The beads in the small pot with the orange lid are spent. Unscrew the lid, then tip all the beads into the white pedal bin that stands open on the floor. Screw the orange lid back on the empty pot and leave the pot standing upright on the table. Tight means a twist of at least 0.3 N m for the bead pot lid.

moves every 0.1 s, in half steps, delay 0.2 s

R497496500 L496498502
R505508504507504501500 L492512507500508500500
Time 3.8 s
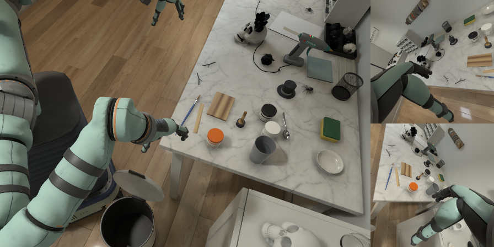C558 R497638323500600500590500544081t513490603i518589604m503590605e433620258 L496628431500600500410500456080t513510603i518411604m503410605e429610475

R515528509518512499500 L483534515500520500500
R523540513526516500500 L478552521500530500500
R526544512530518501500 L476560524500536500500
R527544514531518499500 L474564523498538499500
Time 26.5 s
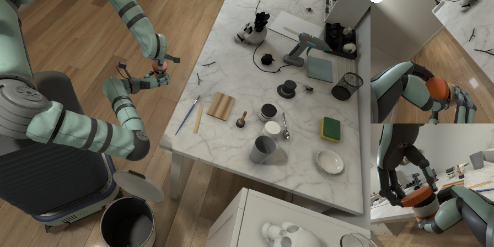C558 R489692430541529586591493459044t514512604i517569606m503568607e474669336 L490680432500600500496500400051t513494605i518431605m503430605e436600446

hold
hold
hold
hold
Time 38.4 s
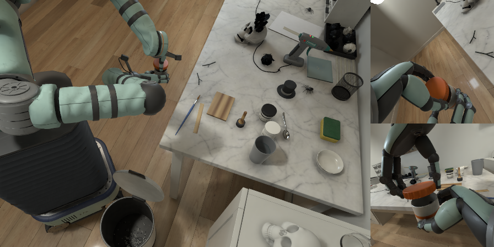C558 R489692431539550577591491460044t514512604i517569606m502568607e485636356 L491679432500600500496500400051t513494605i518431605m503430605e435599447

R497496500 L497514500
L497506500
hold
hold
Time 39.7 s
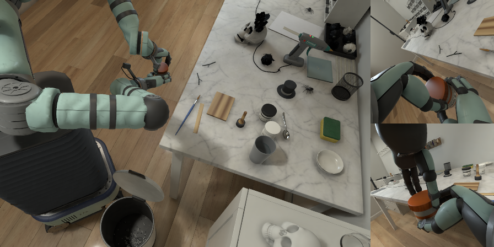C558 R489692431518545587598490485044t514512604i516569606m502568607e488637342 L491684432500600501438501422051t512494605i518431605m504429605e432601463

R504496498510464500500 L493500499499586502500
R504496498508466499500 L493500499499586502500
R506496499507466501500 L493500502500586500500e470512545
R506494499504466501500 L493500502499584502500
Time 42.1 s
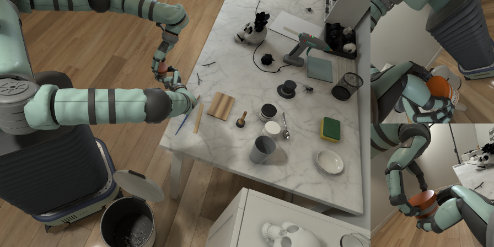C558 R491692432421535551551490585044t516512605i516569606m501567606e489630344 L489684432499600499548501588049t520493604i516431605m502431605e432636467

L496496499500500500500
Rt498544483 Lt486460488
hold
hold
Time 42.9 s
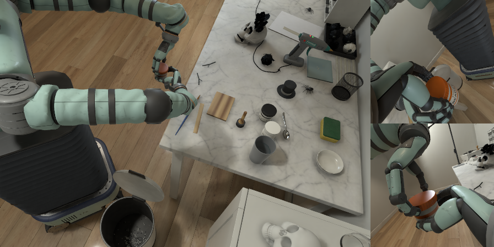C558 R491692431422535552552490585043t516511605i516569606m501566606e489630344 L489684432499600498545502589050t516493605i517431605m503430605e432636467

R496494499499492502500t497544482m503478494
L494498501t493473495i501516498m501509498
L492500504502506497500t498496500i500503500m500502500
L492500504505504496500t500501500i500499500m500499500
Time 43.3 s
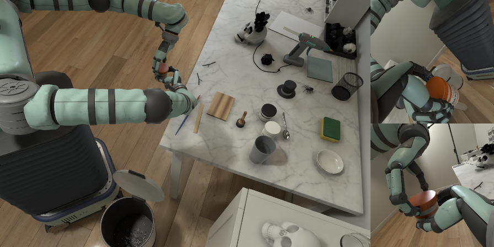C558 R491692431421535551551491585043t516511605i516569606m502566606e489629344 L489684432498600498543502590050t514494604i517431605m503430605e432636468

L493500502504498498500t498502500i500499500m501499500e498512499
L496498502501492498500t497502500i500499500m501499500e496516502
L496496502500490500500t498503500i500499500m501498500
R498500499501502498500 L496488502500488500500t499507499i500495500m501494500
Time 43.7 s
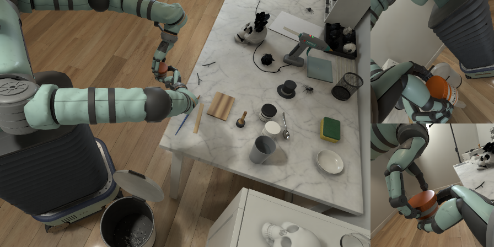C558 R490692432420534550550491586044t513512605i517569606m503568607e488629345 L489684432500600501542500591055t516495604i517427605m502428605e431637469

R497506498501516498500 L496472502500490500500t499509500i501488500m501487500
R503506487498526499500 L495452504500490500500t499512499i501484498m501482499
R519500466497528500500t505543483m500474492 L491438511500488500500t499510499i501490499m500488499
R531498448497528500500 L483434525498486499500t499506499m500496500
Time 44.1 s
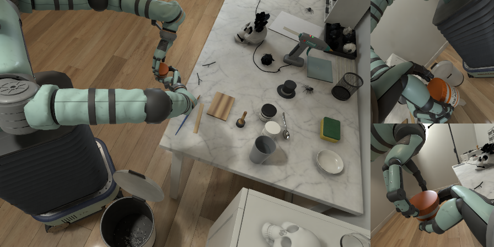C558 R491693432423535554554490584044t509512604i518569606m504569607e489630343 L489682433500600501534499594068t514502604i517421605m503420605e429637472

R540496435497532498500t508543483 L474440546498488499500
R547498427497536498500 L469448559499490502500
R548496426497536498500e489500426 L467456558499490502500t500499500
R548496426497536498500t508544483e486498433 L471464553500492500500
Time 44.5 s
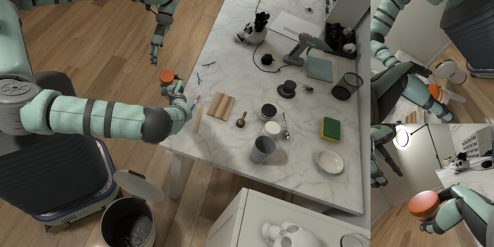C558 R498693421438537569572492569044t509512604i518569606m504569607e489629327 L486669439501600500525499597080t513511603i518411604m504409605e425631482

R548496426497536500500 L474470546500494500500
R548496426497536500500 L480476535500494503500
R549496427497536498500 L489488517
R549496427497536498500e482496455 L496496505500500500500
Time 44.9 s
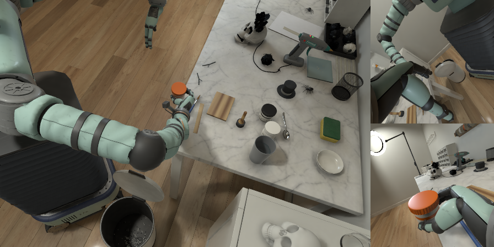C558 R509693407457539581587492549044t512512605i518569606m504568607e486629310 L480661449501600500519500598080t513510603i518411604m504410605e417627492

R549498427497534498500e484492465
R548498428497534498500e487490472
R547494430497536498500
R547496430496538499500
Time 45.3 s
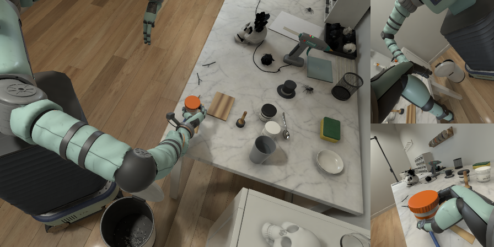C558 R523694388484542589598492521044t515512605i517569606m504568607e481628299 L479659453500600500517500599080t513510603i518411604m504410605e416627493

R544502433496536499500
R538508441497536498500
R531520451497536498500
R523530464496532499500
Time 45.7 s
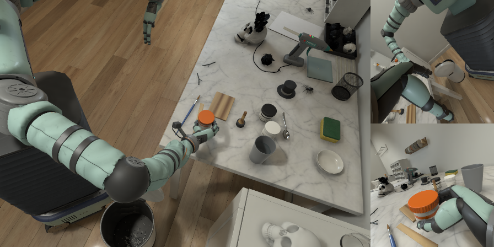C558 R534694372510545589599492493044t515512605i517569606m504568607e478625293 L479659453500600500517500599080t513510603i518411604m504410605e416627493

R514534478497528500500
R508530486498524499500
R505522491497518498500e512518524
R501516496498512499500
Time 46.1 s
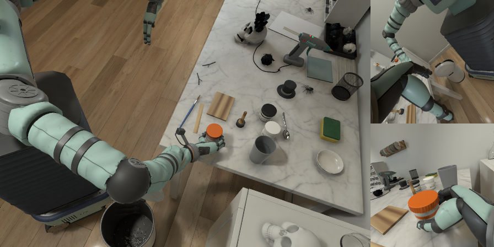C558 R541701363531547583595491469044t515512605i517569606m504568607e479629295 L479659453500600500517500599080t513510603i518411604m504410605e416627493

R498504499
R497500500
hold
hold
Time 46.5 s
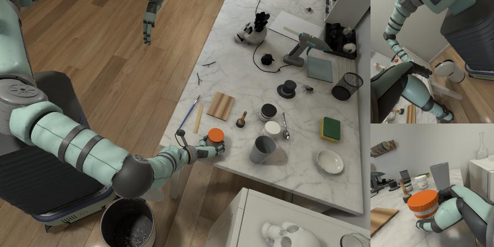C558 R542705362540547579591489461044t517512605i517569606m504567607e480631297 L479659453500600500517500599080t513510603i518411604m504410605e416626493

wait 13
Rt500544482i500479496m500476492
hold
hold
hold
hold
hold
hold
hold
Rt499544482
hold
hold
hold
hold
hold
R497498500500502500500t498524495i500489499m500488497
Rt501500500i500499500m500499500
R498496503t500499500i500501500m500501500
R498494503500498500500t500499500i500502500m500501500
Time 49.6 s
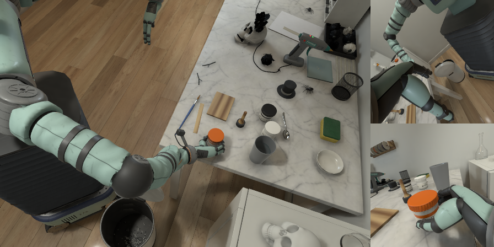C558 R542705362540547578591489460044t517512605i518569606m503567607e480631298 L479659453500600500517500599080t513510603i518411604m504410605e416626493

R497492500t499499500i500502500m500502500
R496492499t499499500i500503500m500503500
R494492498t498492499i500508500m500507499
R495490494t497489499i500513499m500510498
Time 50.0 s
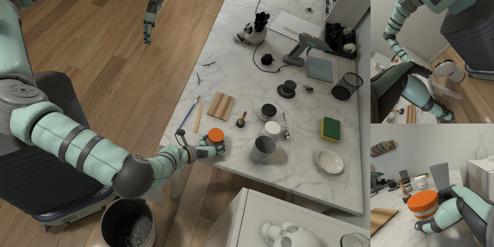C558 R542704362540547579591489460049t517508605i518571606m503570607e480631297 L479659453500600500517500599080t513510603i518411604m504410605e416626493

R489482481t497487499i500512499m500513498
R482474468t498486499i500509499m500515499
R475462458i500506499m500510500
R471452452t499495499
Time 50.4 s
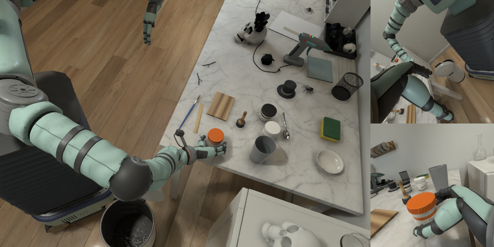C558 R541702359540547579591489460070t514499604i518584605m503580606e479629295 L479659453500600500517500599080t513510603i518411604m504410605e416626493

R476446456
R478444463
R482448471
R486454476
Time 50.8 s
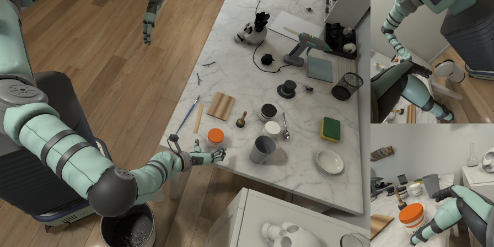C558 R536693349540547579591489460081t513489603i518589604m503589606e472621285 L479659453500600500517500599080t513510603i518411604m504410605e416626493

R491472488
R495490496
hold
hold
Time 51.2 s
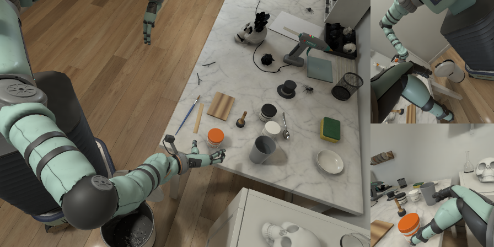C558 R533684344540547579591489460081t513489603i518589604m503589606e466614279 L479659453500600500517500599080t513510603i518411604m504410605e416626493

hold
hold
hold
hold
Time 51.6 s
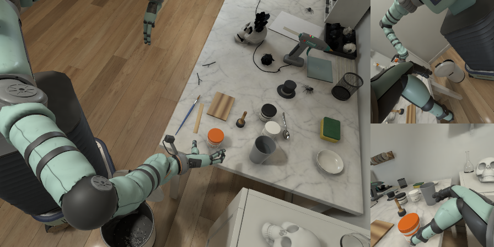C558 R533684344540547579591489460081t513489603i518589604m503589606e466614279 L479659453500600500517500599080t513510603i518411604m504410605e416626493

hold
hold
hold
hold
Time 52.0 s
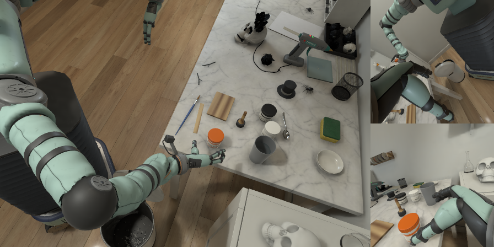C558 R533685344540547579591489460081t513489603i518589604m503589606e466614279 L479659453500600500517500599080t513510603i518411604m504410605e416626493

done
